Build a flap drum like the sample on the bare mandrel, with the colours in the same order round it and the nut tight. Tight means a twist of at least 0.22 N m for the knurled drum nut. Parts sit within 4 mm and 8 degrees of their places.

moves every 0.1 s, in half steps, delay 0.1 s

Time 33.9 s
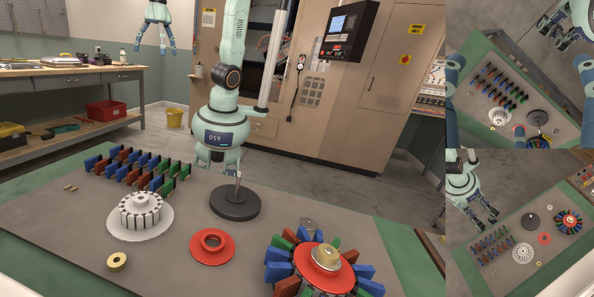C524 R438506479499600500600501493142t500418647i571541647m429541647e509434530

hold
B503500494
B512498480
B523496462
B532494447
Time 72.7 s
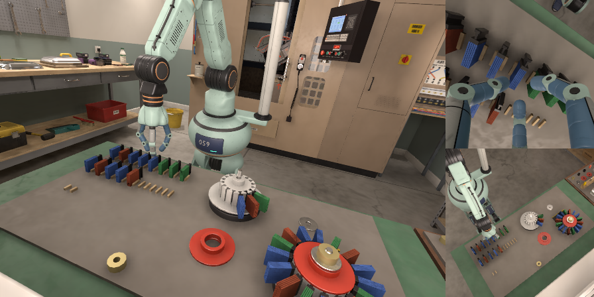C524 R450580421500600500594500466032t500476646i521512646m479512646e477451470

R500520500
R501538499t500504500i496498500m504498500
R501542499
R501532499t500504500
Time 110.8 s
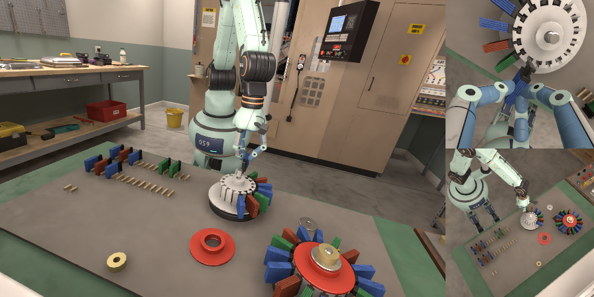C524 R523569402503600498404504526005t500485645i504507644m494506643e504449467

R499510499491490503500
R499510499493492501500
R500508500
R500512500
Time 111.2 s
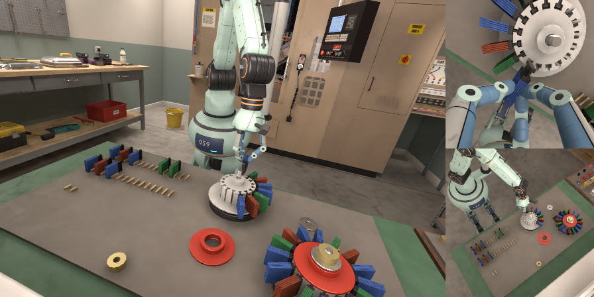C524 R523571402503600494402504521005t500485645i504507644m494506643e504449467

R500514500
R500510500
hold
hold
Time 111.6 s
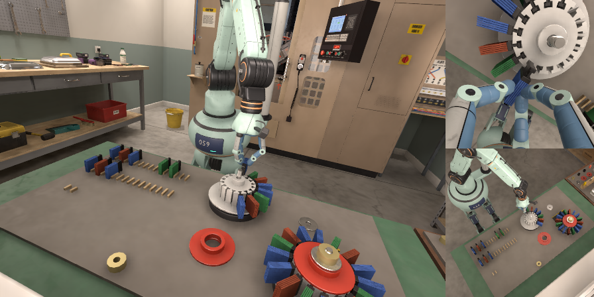C524 R523573402503600494402504521005t500485645i504507644m494506643e504450466

hold
R500514500499500501500
R500528500497502500500
R501532499
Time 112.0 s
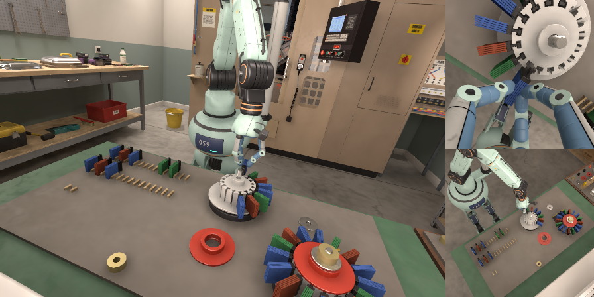C524 R523575402502600493402503521005t500485645i504507644m494506643e505450465

R500530500500502500500t500522488i477483480m521486483
R500524500t500508496i492494494m508495495
R500516500t500499500i501500500m499500500
Rt500497500i503501500m497502500
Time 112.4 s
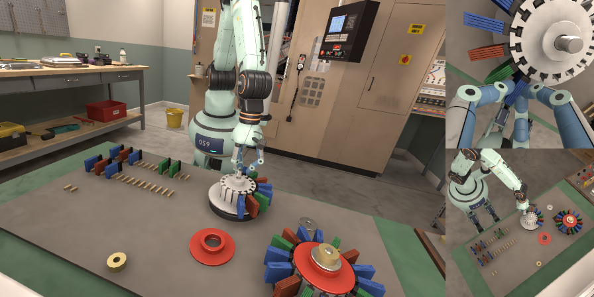C524 R523581402502600493403504523007t500483646i505507645m493507643e506453461

R497502500t500497500i503501500
hold
R500500500
hold
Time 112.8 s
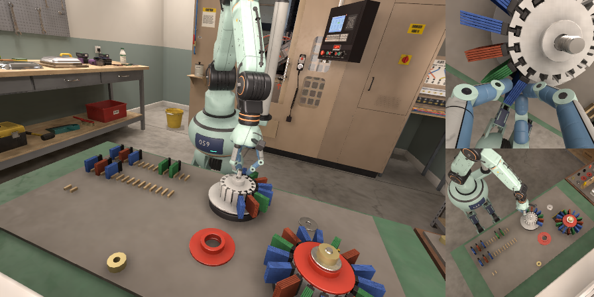C524 R523581402502600493403504523013t500480646i507509645m491508643e505453461

hold
R497474500
R489452500500492500500t500495500i507504500m495502501
R455456501500462500500i511504501m492503502
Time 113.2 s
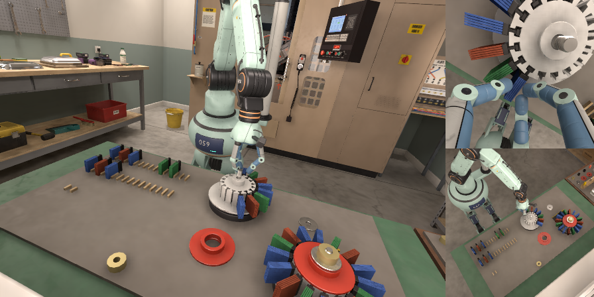C524 R522578402502600493403504522013t500480646i508509645m491508643e505452463

R419472502501428501500t500497501i511503502m491503503
R395490503503408500500t500499501i508501502m493502503
R388504501503400500500
R383510501501396501500i503500500m497501501
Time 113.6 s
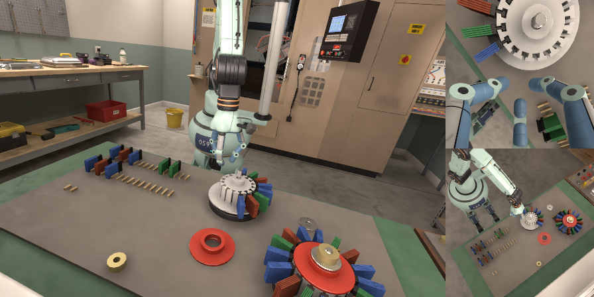C524 R501573403506600496409504459030t500476647i519512646m481511646e496449466

R385510501500398503500
R383510501500396503500
R384512502500396503500
R385512501498396504500
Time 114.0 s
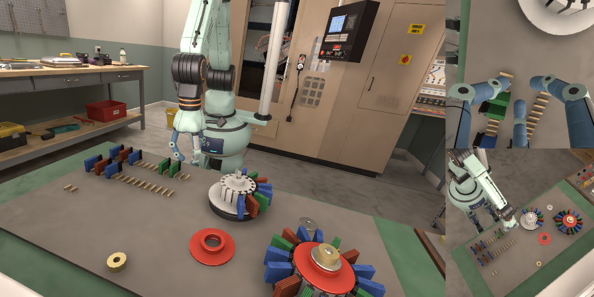C524 R479575403506600500453503412032t500476647i521512646m479512647e488452465

R385512501498396504500
R387510502498398504500
R384510502498396504500
R385510501497396503500
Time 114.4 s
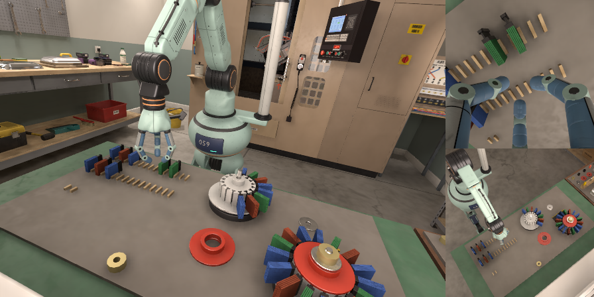C524 R454577404503600502528501404032t500476647i521512646m479512647e479456462

R387512502497398503500
R395510503497406503500
R411508502496420501500
R436506500496442501500
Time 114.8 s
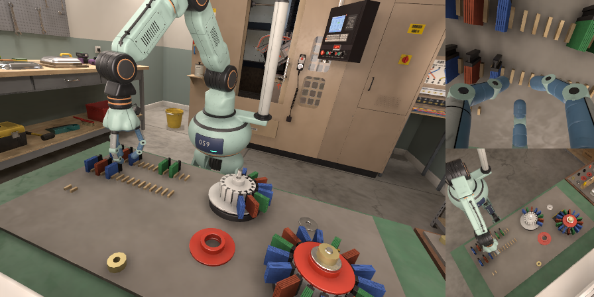C524 R431579404501600501584500446032t500476647i521512646m479512647e468461460

R463504499499466501500
R486502500500484503500
hold
hold
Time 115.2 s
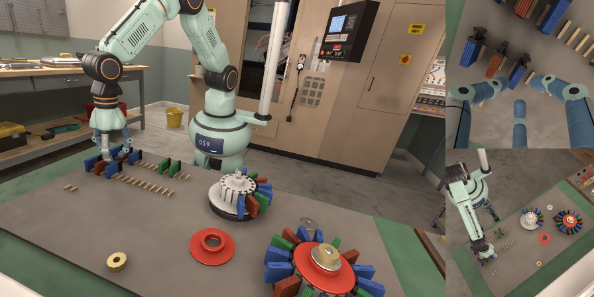C524 R423580404500600500594500467032t500476647i521512646m479512647e463464460

hold
R499518499
R499536499500502500500t500505500i496498500m504497500
R499542499
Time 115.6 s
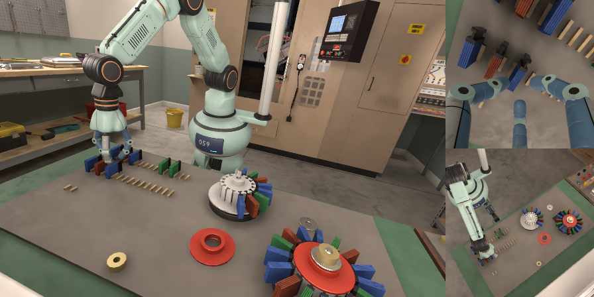C524 R423583404500600500594500467032t500476647i521512646m479512647e463465459

R499534499t500505500m504497500
R499518501t500505500i496498500m505498500
R500504500t500505500i496498500m505498500
R500500500t500505500i496498500m505498500
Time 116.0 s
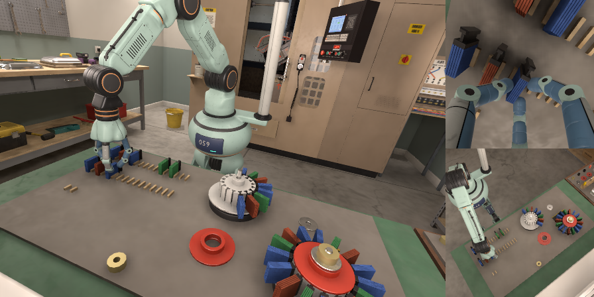C524 R423588404500600500594500466019t500483647i516509647m485509647e461468457

Rt500500499i496498500m500499500
Rt500499499i496497500
Ri495497499
R500498500i495497500
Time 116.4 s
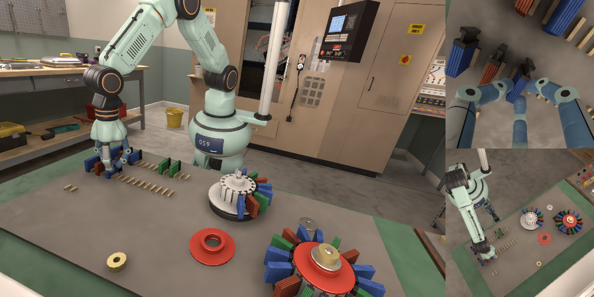C524 R423588404500600500594500466017t500482647i512508647m485508647e461468457

R500482500t500507497i493495496m509495496
R507468499500506500500t500519491i480487486m523487486
R544468500500536500500t500529483i470481473m533481473
R584476498503568500500t500531480i471480472m528481474
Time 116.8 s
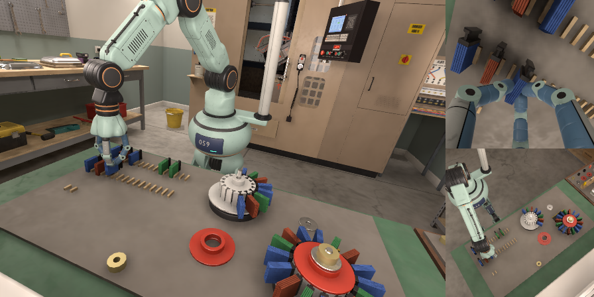C524 R424584404500600500592500461006t500484646i506506644m494506644e462466458

R609478499503590500500i471480471m528481472
R620476499503600500500t500529481m527481473
R622476498503602500500
R625476498501602499500
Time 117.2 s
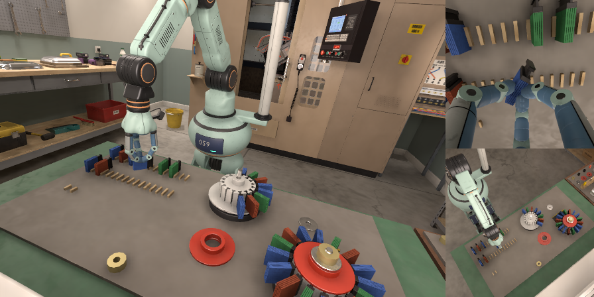C524 R449579404500600501547501412005t500485645i505507644m495507643e474459460

R622478498501600499500
R623478499503604497500
R623478499502604496500
R625476498500604497500
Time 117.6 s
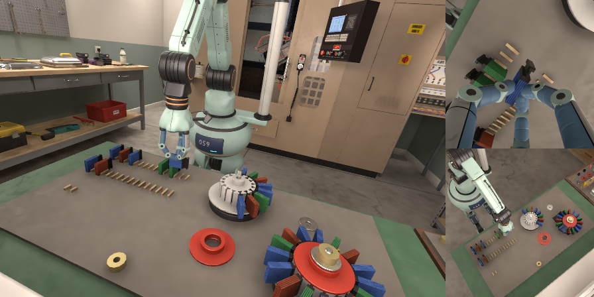C524 R475574403501600502474502404005t500485645i505507644m495507643e485453464

R625476498500604497500
R623480499502602496500
R615486499500596497500
R606490499500586497500
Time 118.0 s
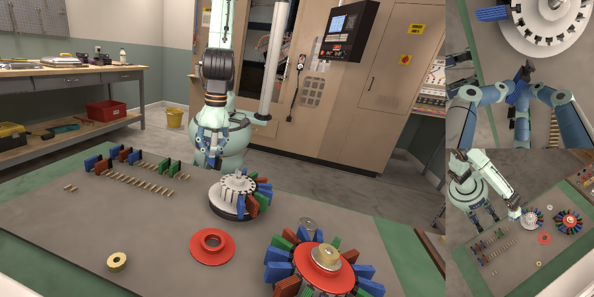C524 R505569403503600499410502456005t500485645i505507644m495507643e497449468

R574496499500560497500
R541500500500536497500
R516502499500516497500
hold
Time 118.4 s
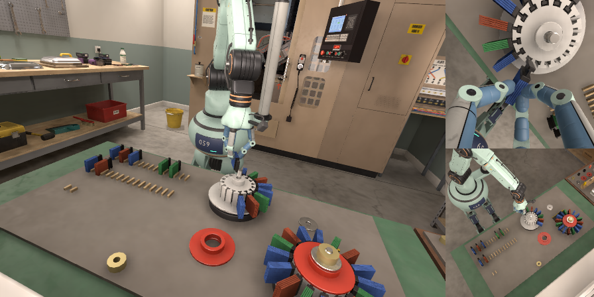C524 R516569403504600498401503485005t500485645i505507644m495507643e501448468

hold
hold
R500504500500502500500
R501510499
R501518499
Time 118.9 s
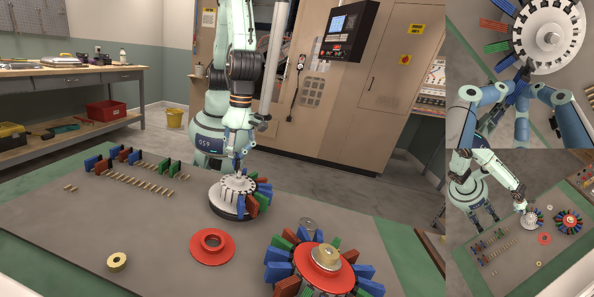C524 R516569403504600498401504487005t500485645i505507644m495507643e501449467

R499520499
hold
R500504500
hold
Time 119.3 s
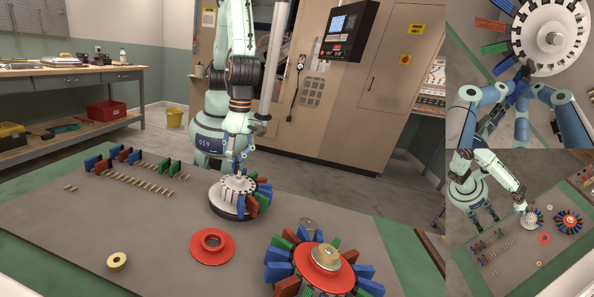C524 R516572403504600498401504487005t500485645i505507644m495507643e501450466

hold
R500514500500502500500
R500528500497504500500
R500534500
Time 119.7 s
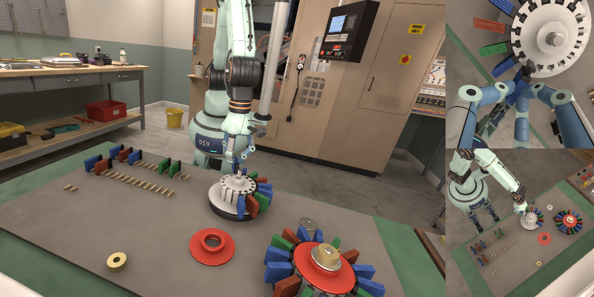C524 R516574403504600498401504488005t500485645i505507644m495507643e501451465

R500530500500502500500t500522487i478484480m522484481
R500524500t500508497i492494495m508494495
R500514500t500499500i501500500m499500500
Rt500497500i502502500m497502500
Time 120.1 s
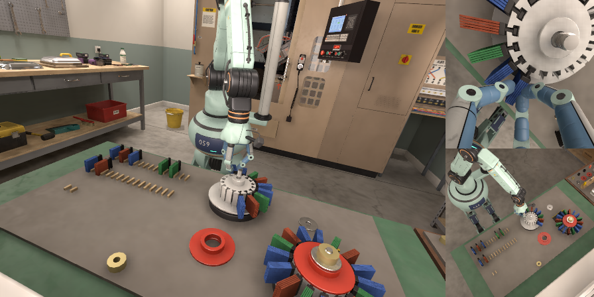C524 R516581402504600497401504489006t500484646i506507644m494507644e502453461

Rt500497499i503502500m497502500
R499500499
hold
Rt500499500
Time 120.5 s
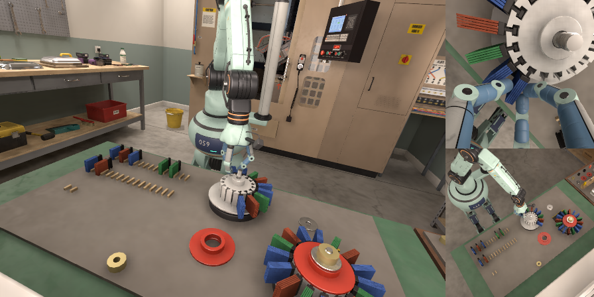C524 R516581402504600497401504489013t500481645i508509644m492509644e502454461

hold
R500496500
R500474500
R493454501500494500500t500496501i508503501m493503501
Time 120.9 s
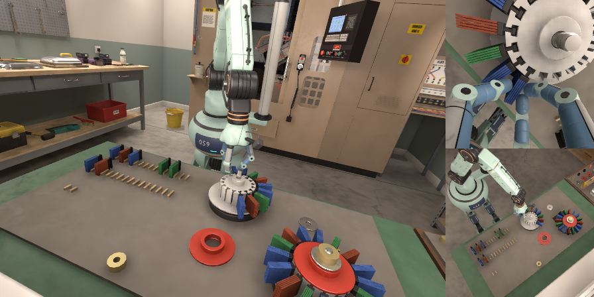C524 R515581402504600497401504489014t500480645i509509645m491509644e502453461

R460456502500470500500t500497501i510503501m491503502
R423472503500442500500t500497501i510502502m490502502
R397492504500422500500
R384504505501412501500t500499500i504500501m496501501
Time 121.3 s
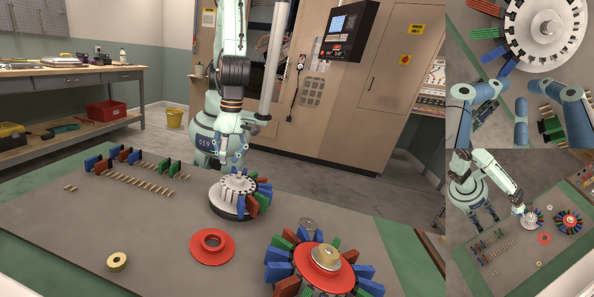C524 R507573403505600498405504468026t500477646i517512646m484511645e498450466

R378510505500408503500t500499500
R381512505500408503500m498501501
R380512506500406503500
R378512505500406503500
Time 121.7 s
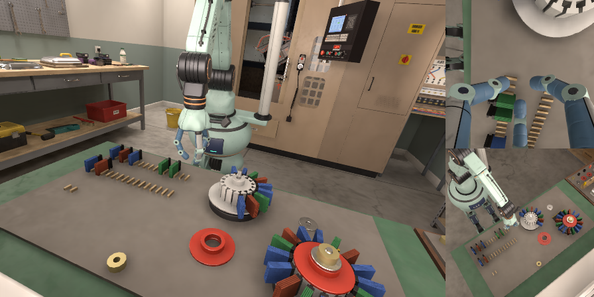C524 R482574404504600501445503416031t500476646i521512647m480512646e489451465

R382510506499408501500
R381510505497406503500
R382510504497408503500
R381512505497408503500
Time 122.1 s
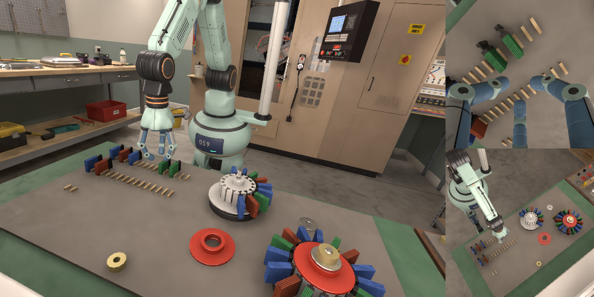C524 R452576406502600502521501402032t500476646i521512647m479512647e476456463

R382512506497410503500
R382512506499408501500
R389510505499414501500
R405510504499428501500
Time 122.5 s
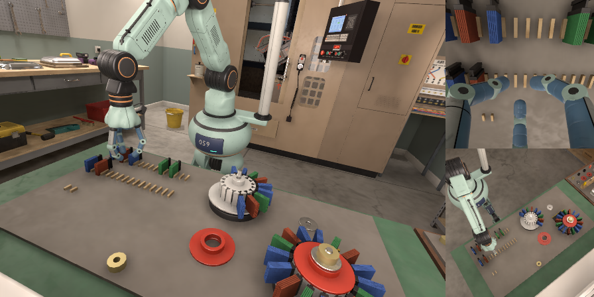C524 R427579407501600501578500437032t500476646i521512647m479512647e464462461

R433506502499448501500
R465504500499470501500
R486502500499486501500
hold
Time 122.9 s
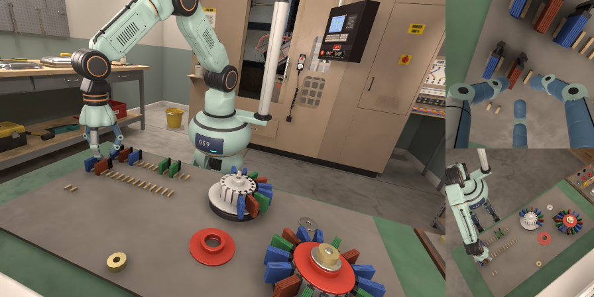C524 R414580408501600500594500465032t500476646i521512647m479512647e459466461

R499500499
hold
R500504500
R500518500
R499534499t500505500i495498500m504497500
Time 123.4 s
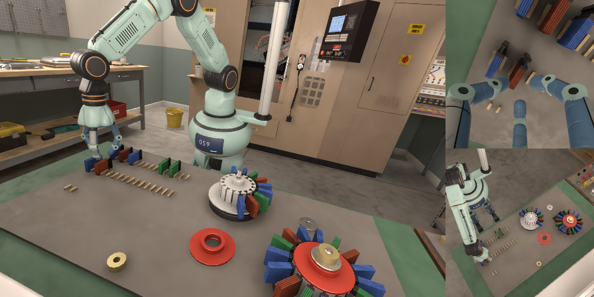C524 R414580408500600500594500467032t500476646i521512647m479512647e459466461

R499540499500502500500
R499534499t500505500i495498500m505497500
R500518500t500505500i495497500m505497500
Rt500505500i496497500m505497500
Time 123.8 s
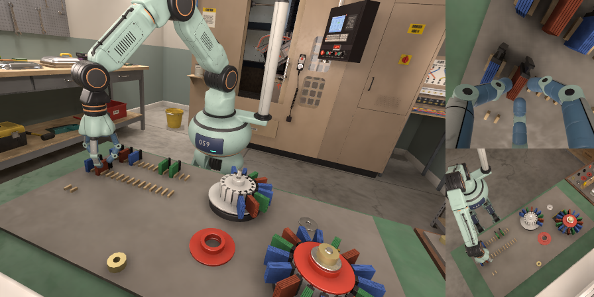C524 R413588407500600500594500466022t500481646i516510647m483510647e457470458

R500500500t500505500i496497500m505497500
Rt500499500i499499500m506497500
Rm506496499
Rt500499499m506495499
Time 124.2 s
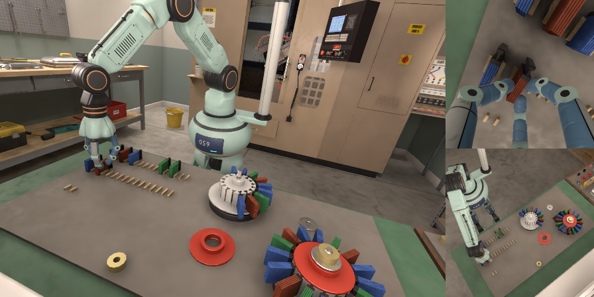C524 R413588407500600500594500466016t500483647i514508647m487508648e457470458

R500498500m506495498
R500482500t500508497i492495496m508495495
R506468500500504500500t500520490i478487485m521487484
R540470498500526500500t500530482i467481472m530481471
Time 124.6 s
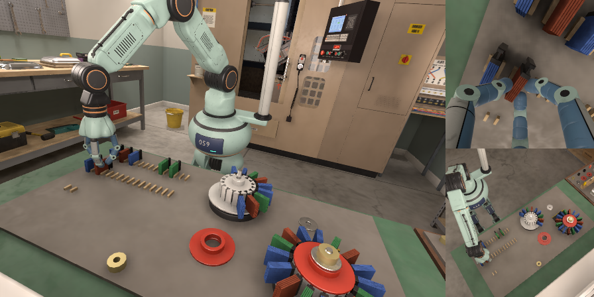C524 R413587407500600500594500466013t500481647i513507647m492506647e457469459

R577480494501552501500t500531480i470481473m530478470
R599482492501568501500i471481472m528478471
R609482491503574500500t500529481m530479469
R613482492503578500500
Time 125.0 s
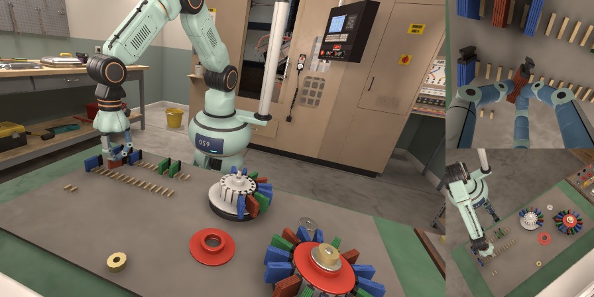C524 R430581406499600500573501432005t500484646i506506644m496506645e468461461

R613482492503578500500
R613482492501578499500
R612482491501578499500
R609482491503576497500
